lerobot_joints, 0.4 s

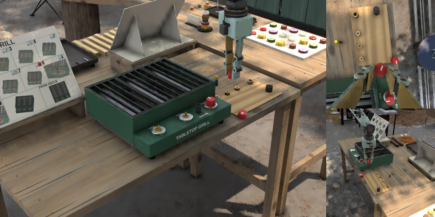R joints 6 33 110 -1 37 -81, 734 -82 188, 0 -1 -100, -97 25 0, 35. Torso joints 148. Base. Camera -402 1243 1043, 66 -55 -51, -65 -76 -2
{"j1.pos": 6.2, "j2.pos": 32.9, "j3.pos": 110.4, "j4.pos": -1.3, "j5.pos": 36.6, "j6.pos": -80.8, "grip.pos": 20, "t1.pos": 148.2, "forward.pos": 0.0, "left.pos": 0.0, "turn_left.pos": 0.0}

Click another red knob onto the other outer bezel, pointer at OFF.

{"j1.pos": 1.7, "j2.pos": 31.6, "j3.pos": 111.0, "j4.pos": -0.4, "j5.pos": 37.3, "j6.pos": -94.4, "grip.pos": 15, "t1.pos": 148.2, "forward.pos": 0.1, "left.pos": 0.1, "turn_left.pos": 0.0}
